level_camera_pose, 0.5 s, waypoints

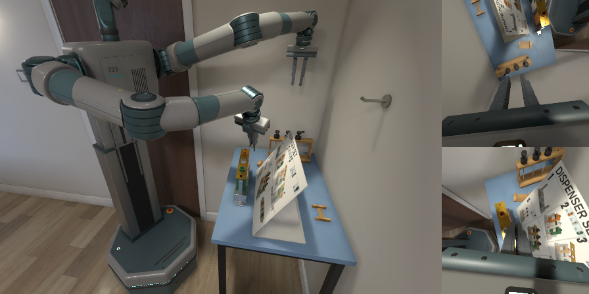R 136 412 793, 17 86 48, 81 16 -56, 4. L 368 213 1032, 0 100 0, -93 0 37, 26. Base. Camera 1431, -1 48 88, 100 1 0
R534603448517586548581516444004 L592553508500600500407500537026 B500500500

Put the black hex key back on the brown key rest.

R541603459524570568589456514000 L579567500490599490407495537026
